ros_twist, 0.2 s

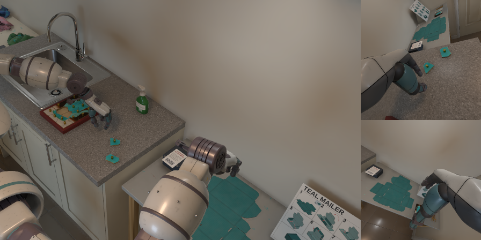R 605 -571 1355, 0 0 -100, 100 0 0, 119, tips 21 -14 152, 30 130 154, 6 130 155. L 685 206 988, 0 0 -100, -56 83 0, 15, tips 22 -33 154, 23 -82 155, 9 -55 93. Base. Camera -73 -968 2286, 57 49 -66, 71 -70 10

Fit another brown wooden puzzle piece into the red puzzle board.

right_twist: {linear: {x: 0.000, y: 0.000, z: 0.000}, angular: {x: 0.00, y: 0.00, z: 0.00}}
right_gripper: {position: 0.119}
right_thumb: {thumb_x: 0.000, thumb_y: 0.000, thumb_z: 0.000}
right_index: {index_x: 0.000, index_y: 0.000, index_z: 0.000}
right_middle: {middle_x: 0.000, middle_y: 0.000, middle_z: 0.000}
left_twist: {linear: {x: 0.062, y: -0.212, z: -0.013}, angular: {x: 0.02, y: 0.01, z: -0.52}}
left_gripper: {position: 0.014}
left_thumb: {thumb_x: -0.006, thumb_y: 0.000, thumb_z: 0.000}
left_index: {index_x: 0.000, index_y: 0.000, index_z: 0.000}
left_middle: {middle_x: 0.000, middle_y: 0.000, middle_z: 0.000}
cmd_vel: {linear: {x: 0.000, y: 0.000}, angular: {z: 0.00}}
